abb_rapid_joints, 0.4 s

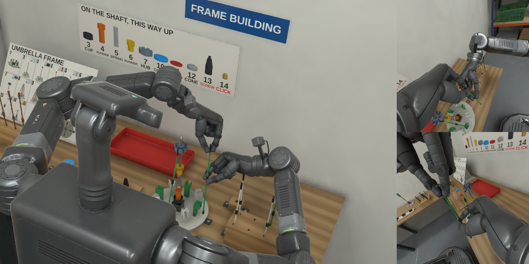R joints 50 29 -33 86 102 -82 14, 453 -57 277, -63 56 -54, 69 72 -6, 0, tips 15 36 124, 16 55 125, 7 44 65, -10 41 58, -21 40 53. L joints 96 25 -74 99 86 -67 42, 459 -51 381, -19 -22 -96, -77 64 0, 0, tips 15 -38 124, 17 -54 126, 7 -45 63, -11 -43 56, -22 -42 51. Torso joints 276. Base. Camera -572 -457 1247, 74 32 -59, 44 -90 6
T_ROB_R: MoveAbsJ [50.5,28.8,-33.1,86.1,102.4,-82.1,13.6], vmax, fine, tool0;
T_ROB_R: g_MoveTo 0.0;
T_ROB_R: Set_thumb [15.0,36.4,124.0];
T_ROB_R: Set_index [16.1,55.0,125.4];
T_ROB_R: Set_middle [6.7,44.2,65.2];
T_ROB_R: Set_ring [-9.5,41.2,58.5];
T_ROB_R: Set_little [-21.2,40.1,52.5];
T_ROB_L: MoveAbsJ [96.2,25.3,-74.1,99.3,85.7,-67.5,41.7], vmax, fine, tool0;
T_ROB_L: g_MoveTo 0.0;
T_ROB_L: Set_thumb [14.8,-37.5,124.1];
T_ROB_L: Set_index [16.7,-54.4,125.8];
T_ROB_L: Set_middle [6.7,-45.2,63.0];
T_ROB_L: Set_ring [-10.5,-43.3,55.7];
T_ROB_L: Set_little [-22.2,-41.9,51.1];
Set_torso [276.4];
Set_base [0.0,0.0,0.0];

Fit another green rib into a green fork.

T_ROB_R: MoveAbsJ [50.5,28.7,-33.1,86.0,102.4,-82.1,13.5], vmax, fine, tool0;
T_ROB_R: Set_thumb [15.8,43.3,121.8];
T_ROB_R: Set_index [17.1,47.2,122.7];
T_ROB_R: Set_middle [6.7,44.2,63.5];
T_ROB_R: Set_ring [-10.5,42.0,57.6];
T_ROB_R: Set_little [-20.9,40.2,52.4];
T_ROB_L: g_MoveTo 6.9;
T_ROB_L: Set_thumb [14.8,-31.3,124.1];
T_ROB_L: Set_index [15.7,-62.0,125.8];
T_ROB_L: Set_middle [6.7,-46.2,67.0];
T_ROB_L: Set_ring [-10.5,-42.3,56.7];
T_ROB_L: Set_little [-22.2,-41.9,54.1];
